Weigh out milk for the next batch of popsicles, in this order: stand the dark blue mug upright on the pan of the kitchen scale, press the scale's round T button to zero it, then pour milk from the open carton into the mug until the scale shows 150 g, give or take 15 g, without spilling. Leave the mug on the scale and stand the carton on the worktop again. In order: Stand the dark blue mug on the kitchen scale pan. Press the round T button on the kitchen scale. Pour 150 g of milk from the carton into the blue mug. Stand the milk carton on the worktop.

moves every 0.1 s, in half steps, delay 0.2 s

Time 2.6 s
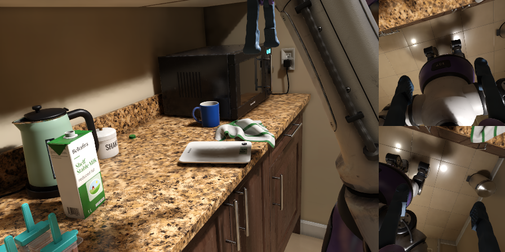C518 R584524466500600500552500585100e659493457 L536515404500600500552500586100e522479328

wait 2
R498502502498504504500
R491506505495512509500
R487508511494520515500
R482510514490528519500
R478510518485536525500e522518502
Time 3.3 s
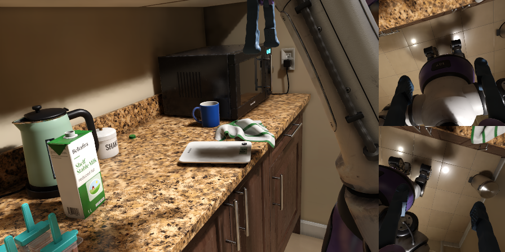C518 R582525467495600498557505582100e661495458 L536515404500600500552500586100e522479328

R471512521481544530500
R467510524476550534500
R460508530470554537500
R456506535464560538500
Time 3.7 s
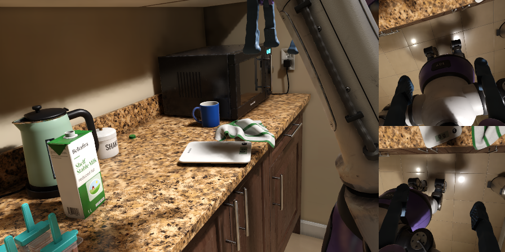C518 R577527471473596490576527559100e666501460 L536515404500600500552500586100e522479328

R455502541455564539500
R455498545447566540500
R452494551437568541500
R451492557429566542500e522558521
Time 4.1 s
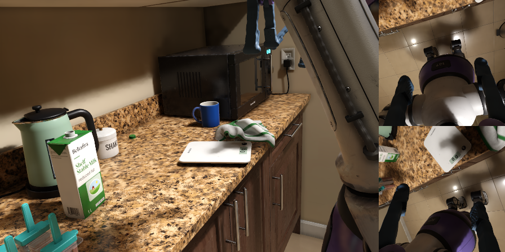C518 R567528479440578483578562506100e672511463 L536515404500600500552500586100e522479328

R455490561423564542500e519566526
R456492566417560541500e513564528
R460494568411556540500e507562527
R462500568407552540500e501558526
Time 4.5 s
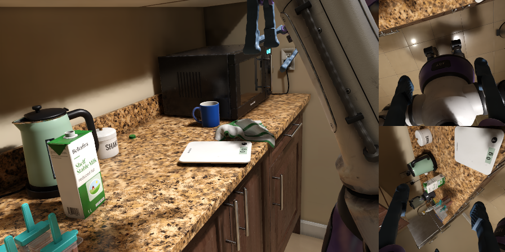C518 R556527493411544486542564436100e676524469 L536515404500600500552500586100e522479328

R466506569405546540500e497556526
R468512569405540540500e493554527
R471518565405536538500e485548528
R473526559409532536500e483544526
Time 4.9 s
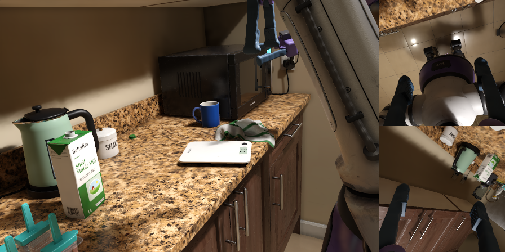C518 R548527508400509503498506400100e675537476 L536515404500600500552500586100e522479328

R474532551415528537500
R477536546420526535500
R479540540426522532500e473526523
R482542532432520529500e473516521
